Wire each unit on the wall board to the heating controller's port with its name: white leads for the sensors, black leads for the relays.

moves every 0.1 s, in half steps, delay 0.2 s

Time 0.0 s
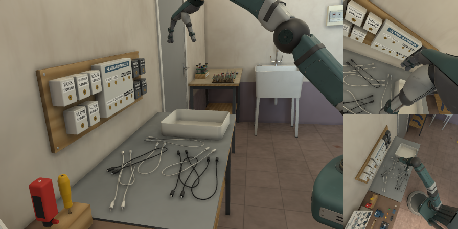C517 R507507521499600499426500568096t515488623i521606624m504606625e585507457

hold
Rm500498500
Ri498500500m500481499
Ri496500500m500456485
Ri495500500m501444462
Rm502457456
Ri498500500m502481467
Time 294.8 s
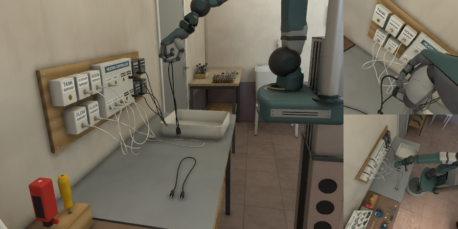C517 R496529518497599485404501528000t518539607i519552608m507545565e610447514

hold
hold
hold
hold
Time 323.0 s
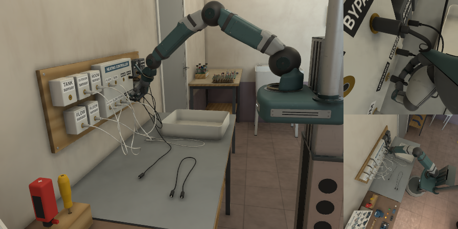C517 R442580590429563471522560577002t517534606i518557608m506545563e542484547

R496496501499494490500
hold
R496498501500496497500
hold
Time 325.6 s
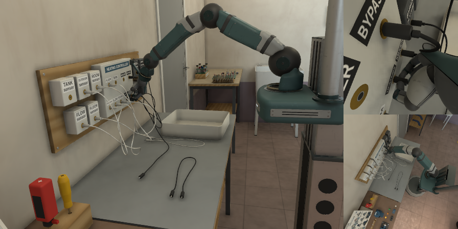C517 R439579591428563471524562575000t516536606i518558609m506544565e541486547

R565466500500504500500t500495500i499507500m500500502
R580466490t500499499i499505500m500501502
R592474470501498499500i500501500
R589490443507486496500t500501499i500498500
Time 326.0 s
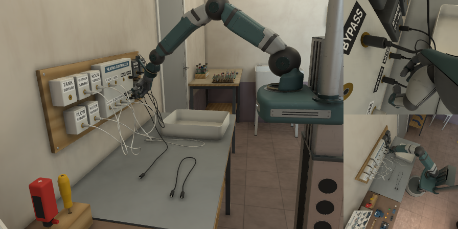C517 R451573590426562474526562574014t518526608i517568607m506543574e551473544

R577512424512472492500
R559532411516460491500
R544544403519452491500
R537548398520446490500
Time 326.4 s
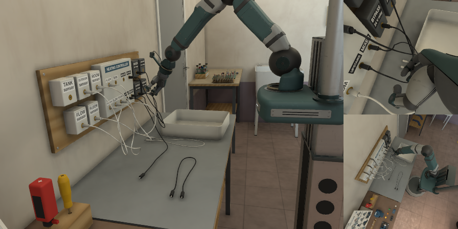C517 R468571580431565470519557580013t518527606i517567608m506544575e559464539

R536546397522444491500
R536546397520446492500
R536546400520446492500
R531542409519450494500
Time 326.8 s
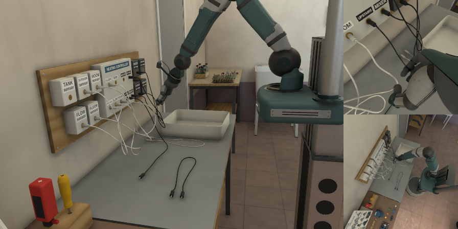C517 R478582559450575457489544589012t518528606i517567608m506544575e560462533

R526536422514458495500
R518526440510468496500
R513518458507478499500
R505508476504488499500
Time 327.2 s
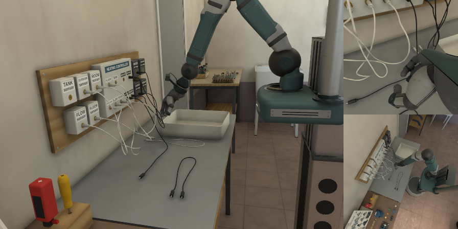C517 R486592538472584454456532584012t518528606i517567608m506544575e557463528

hold
hold
R500500500
R499504499501500501500
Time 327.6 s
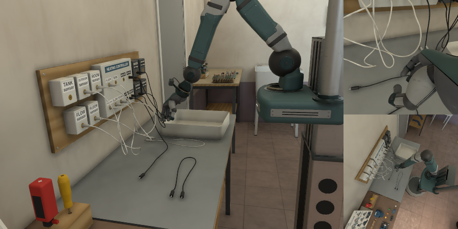C517 R487593534476585454450530581012t518528606i517567608m506544575e556463527

R491520487505492506500
R481540474511482512500
R472560460516472518500
R467574452520466522500
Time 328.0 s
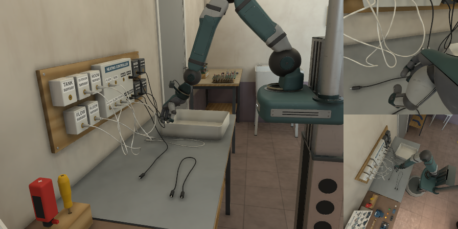C517 R486596532475586455446526580012t518528606i517567608m506544575e554464526

R464584446523462525500
R464586443524462527500
R469580448523468525500
R471570453520472522500
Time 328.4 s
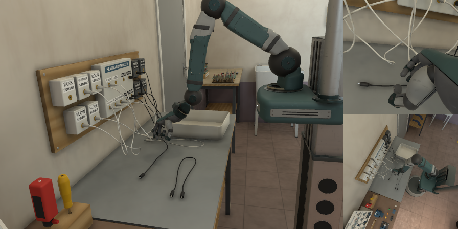C517 R479613522472588462424504565012t518528606i517567608m506544575e539478524

R478552464515480516500
R486536475511486512500
R494518487
hold
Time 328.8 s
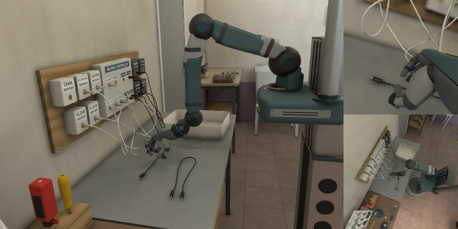C517 R473627513466589469414484548012t518528606i517567608m506544575e526499519

hold
hold
R482512492500498494500
R463526483501496486500
R447536475501494477500
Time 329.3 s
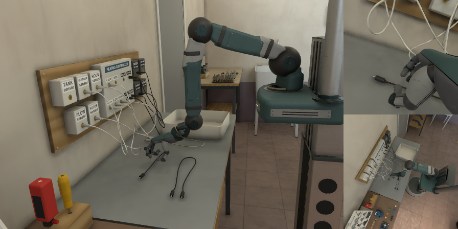C517 R471629512467589469413484547012t518528606i517567608m506544575e525500518

R446540473500494476500
R458538481499496482500
R476536489501496489500
R490530495
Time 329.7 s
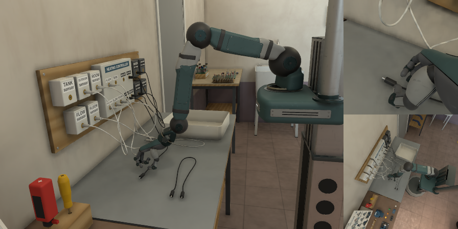C517 R462636507481593467410497543012t518528606i517567608m506544575e524504515

R497524500
R501514501
hold
hold
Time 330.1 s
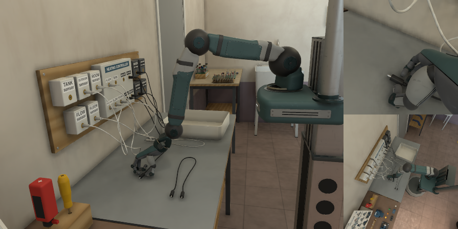C517 R460642506485593468409500542012t518528606i517567608m506544575e522510514

Rt500504500i501495500
hold
hold
R500500500t500502500i500495500
Rt500502500i500495500
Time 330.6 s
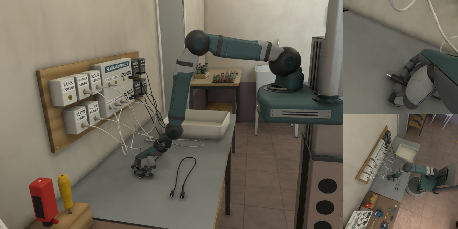C517 R460643506484593468409499542007t518531606i518563608m506544575e522511514

Rt500502500i500495500
Rt500503500i501495500
Rt500500499i500499499m500500499
Rt501502498i501497498m500500498
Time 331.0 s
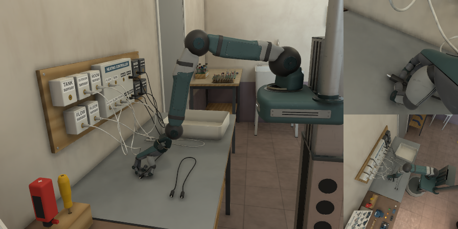C517 R460643506484593468409499542003t518533607i518558608m507544575e522511514

Rt501505496i501495496m500500497
Rt501506497m500500497
Rt500506498i501493497m500500497
Rm500500497
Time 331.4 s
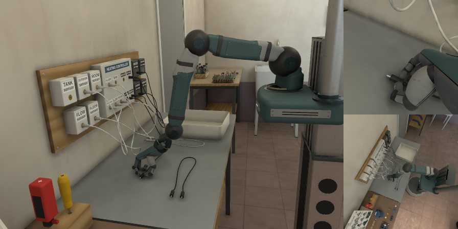C517 R460643506484593468409499542002t518534605i519557607m507544572e522511514

Rm500500497
Rt500506497m500500497
hold
R500496500m500500497
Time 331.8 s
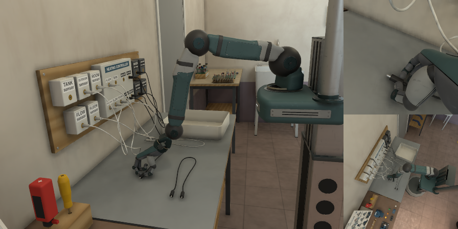C517 R460643506484593468409499542002t518534606i518557608m507544569e522511514

R501490501
R510470499m500500497
R524450494
R553440490497500497500
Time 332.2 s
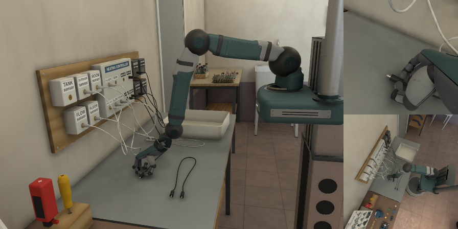C517 R461641506484593468409499542001t518534606i518557608m507544566e523508514

R577436489494504497500m500501498
R587428497493508498500
R584420510492512497500
R571410527490518495500
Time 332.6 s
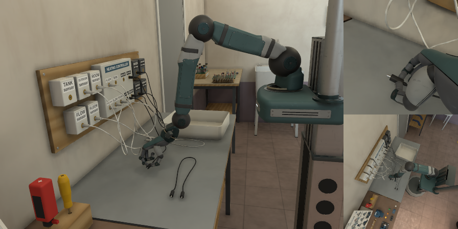C517 R473628505484593466410501544002t518534606i518557608m507545563e529492514

R553402544490522495500
R540398556490526495500
R534400564489528497500
R529404574490532498500
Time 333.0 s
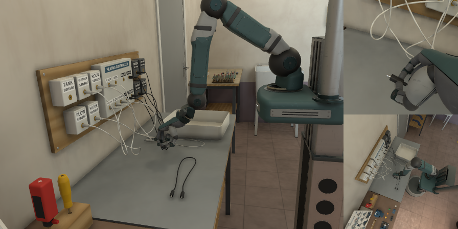C517 R486610510482591462416506554002t518534606i518557608m507545562e540476517

R524410583490534498500
R521422594492536497500
R519434604492538497500
R516444613490538498500
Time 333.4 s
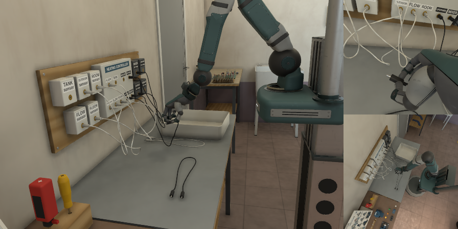C517 R492587527473588460433513573002t518534606i518557608m507545562e565457523

R514452620492540500500
R514454622493538501500
R513454624494538500500
R515456624493536501500
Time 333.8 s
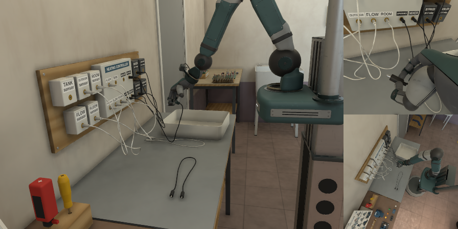C517 R495577547464585462453518586002t518534606i518557608m507545562e574454526

R515456624493536501500
R514454622493534501500
R515454624493534501500
R514456625494534503500
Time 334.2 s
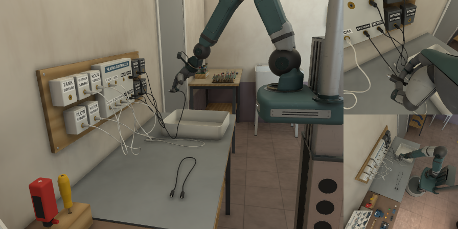C517 R497567572454583469478523595002t518534606i518557608m507545562e580452530

R510458624494530503500
R500462625494528503500
R487472623494524503500t501506498i502492496
R469482620497518503500
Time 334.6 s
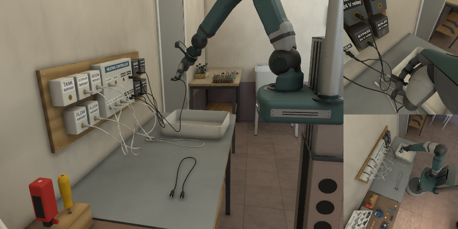C517 R499558597446581476500528596002t518534606i518557608m507545562e581453536

R455490617497514503500
R445496612497512503500
R437502606497510503500
R433504596497508503500
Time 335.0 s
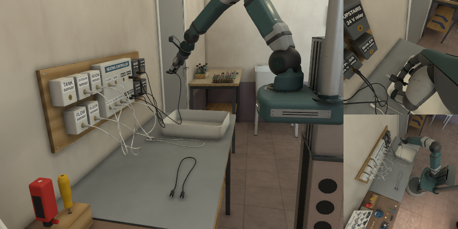C517 R492553623442579481513532594002t518534606i520557608m507545562e574460548

R431506584
R428506563497502503500
R427506539497502503500
R439504523
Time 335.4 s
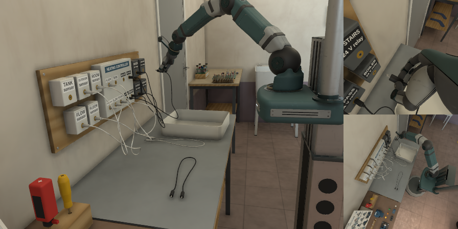C517 R478554643441578482518535592002t518534606i520557608m507545562e562475562

R457502512500500503500
R477500505
hold
hold
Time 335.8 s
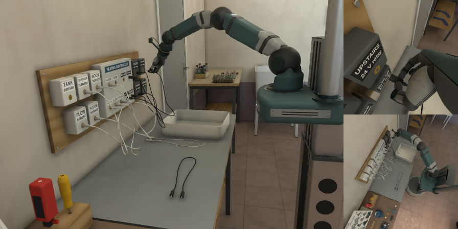C517 R465555649440577481518537591002t518534606i520557608m507545562e554489568

R500498500
hold
hold
hold
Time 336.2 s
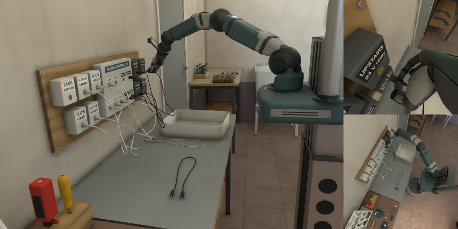C517 R464554649439577481518537591002t518534606i520557608m507545562e554490568

R500500500
hold
R494498503496502498500
R488496505490504495500
R486496505
R487498504
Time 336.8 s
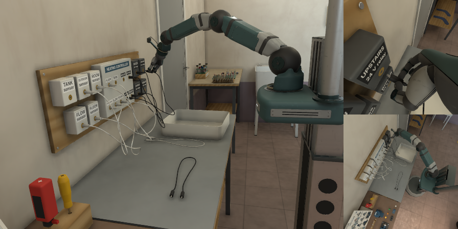C517 R463554650440577480520539590002t518534606i520557608m507545562e553491569

R490496501
R492496500499502501500
R493494501500508508500
R496492501502516517500
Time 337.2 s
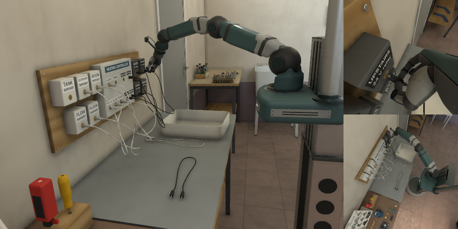C517 R461554650440577479521541589002t518534606i520557608m507545562e550498571

R500490500503520521500
R500490500503518521500
R497494503498508507500
R496498501495496491500
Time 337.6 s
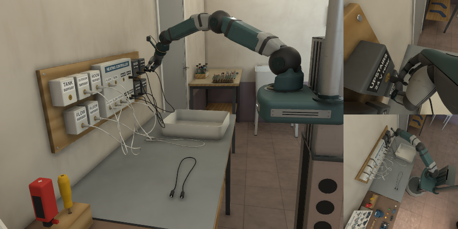C517 R460552651429570487526542587002t518534607i520557608m507545562e552492568

R496500501495494488500
hold
hold
R497502500500500500500
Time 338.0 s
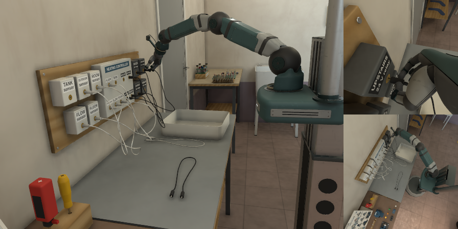C517 R460551651431571485527544586002t517534607i520557609m507545562e552493569

hold
hold
hold
R497500500
R496500498t503513493i502486490m500500502
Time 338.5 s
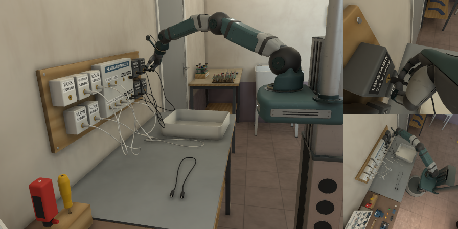C517 R460551651431571485527544586002t517534607i520557609m507545562e552493569

R492500500t504522487i504479483
R489500499t505526482i505476478m500500501
R484500501
R483500502t505528481i506474478m500500499
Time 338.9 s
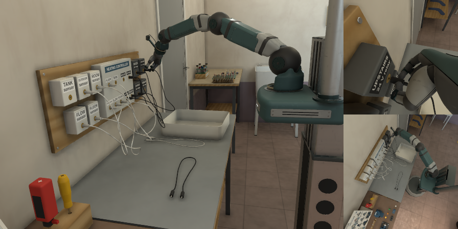C517 R459551651431571485527544585002t517534607i518557608m507545564e551494569

R480500502500498500500t505527482
R477500502
R479500503t504527480i506474479
R477498505
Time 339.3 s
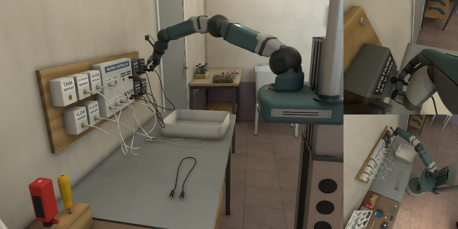C517 R458551651431571485527545585002t517534606i518557609m507545563e550497570

R477498505
R480500502
hold
hold
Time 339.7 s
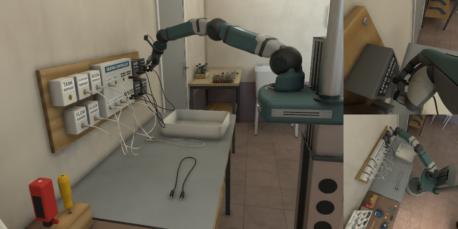C517 R457551652431571484527545585001t514535605i518558609m507545563e549500571

R492500500
R500500497500500500500t506520487i505478484
R499500496500500500500t502507496i502491495
R502498496t500499500i500501500
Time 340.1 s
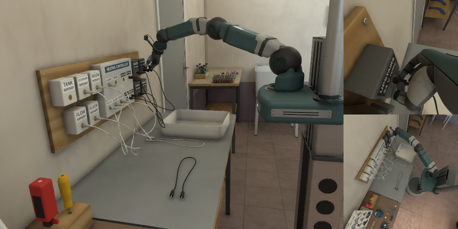C517 R457551652431571485527545585001t514536606i518558610m507545563e550497570

R514484498501500499500t499497500i499503500
R533468500500502500500t499494500i499505499
R561462493500506500500t501492501i499509498m500499504
R582466483500506500500t502495501i499507498m500500506
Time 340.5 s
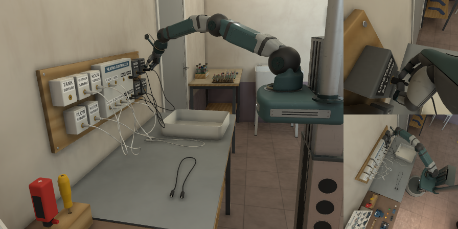C517 R459549651431571485528545585004t514534606i518561610m507545563e551495569

R592472465500504497500t503497501i500503499m500500506
R592484446m500500506
R574504424502494493500m500499505
R553522406502484490500t501500500i500499500
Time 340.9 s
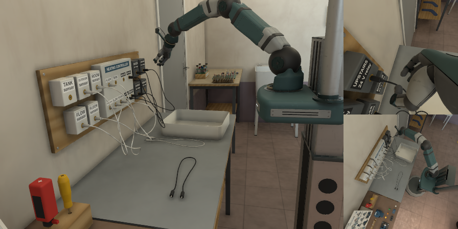C517 R476542646430571489531544584013t516528606i517567608m507545569e561477563

R532536395503478489500m499500502
R521544389503474489500
R517546388503472489500
R515544389503472489500m500500501
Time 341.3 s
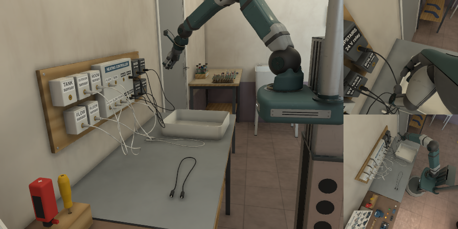C517 R488549622437576481521540589012t517527607i517566608m506544574e572461548

R512544389503470489500
R511544387505470490500
R512544386505468490500
R512544386505468490500
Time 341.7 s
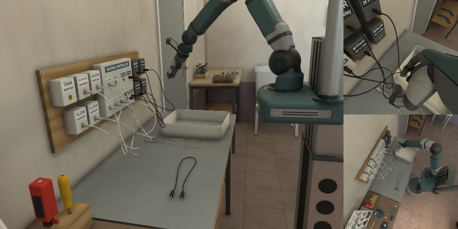C517 R492559598448581471504536593012t517528607i517566608m506544574e575456539

R511542387505466490500
R511542387505466490500
R511544384505464493500
R513544383505462493500
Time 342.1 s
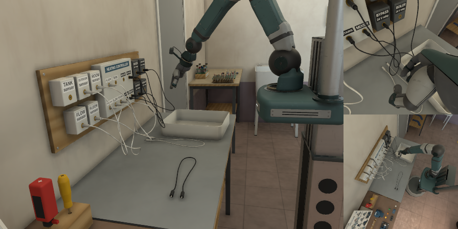C517 R495567577460584464485533593012t517528607i517566608m506544574e576454534

R513544383506460492500
R511542384505460493500
R510544383505458493500
R510544383506456495500
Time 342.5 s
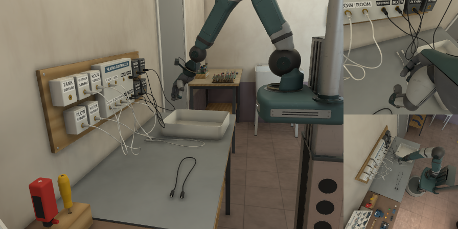C517 R499577553476588459460530587012t517528607i517566608m506544574e575453529

R511544382506454495500
R511544379506454495500
R511544379506452495500
R511544379506450495500
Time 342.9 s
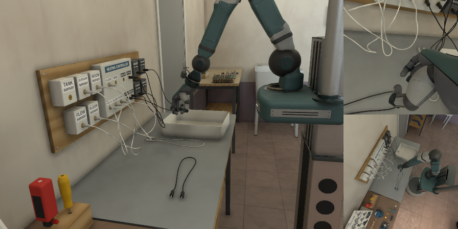C517 R503587529494591459435528571012t517528607i517566608m506544574e570455523

R511544379507450496500
R511542382506452497500
R511538393506458497500
R510532407504464499500
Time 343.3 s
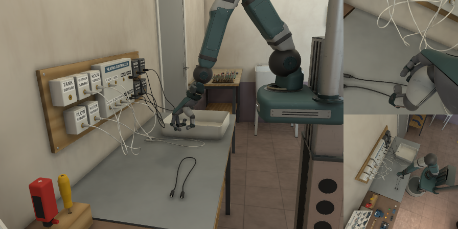C517 R506596505512593465415527544012t517528607i517566608m506544574e562458515

R508524425504470499500
R507520442503478500500
R504510466500488500500
R501502486500496500500
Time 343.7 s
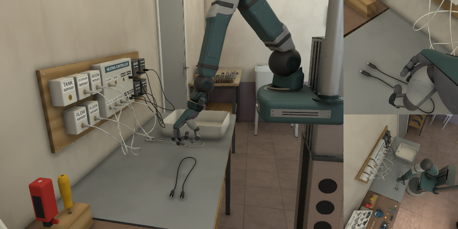C517 R509603487521594474406527521012t517528607i517566608m506544574e555464504

hold
hold
R490518492500498506500
R481536488499494514500
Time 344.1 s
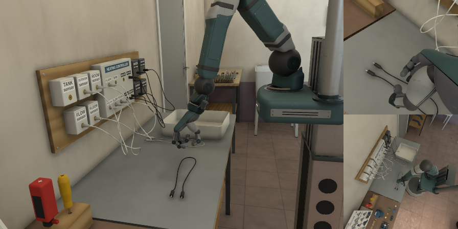C517 R509603485522594474406527519012t517528607i517566608m506544574e555464503

R470554484499492520500
R464562481497490524500
R466562480499490525500
R471558483499490523500
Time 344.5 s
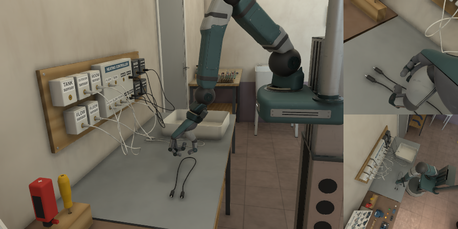C517 R504612482513596474402517514012t517528607i517566608m506544574e548470501

R476544489498494518500
R483530494498496513500
R492514497
R499504499500500503500
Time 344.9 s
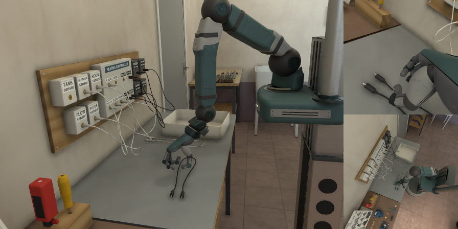C517 R497623479500597474400502508012t517528607i517566608m506544574e536484497

hold
hold
R492518488500498500500
R483538478500494500500t500499500i500501500
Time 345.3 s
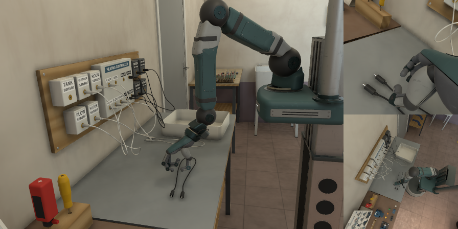C517 R497624478498597474400500507012t517528607i517566608m506544574e535487496

R476552468500492500500
R476556465500492500500
R483550475
R491540487
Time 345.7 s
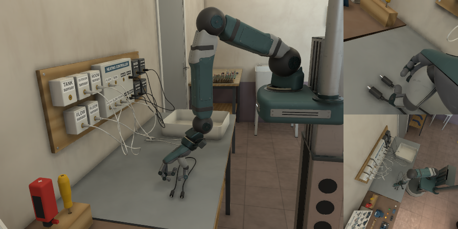C517 R493633473500597474400500503013t517527606i517567608m506544574e532494493

R495532494
R499526499
R500514500
hold
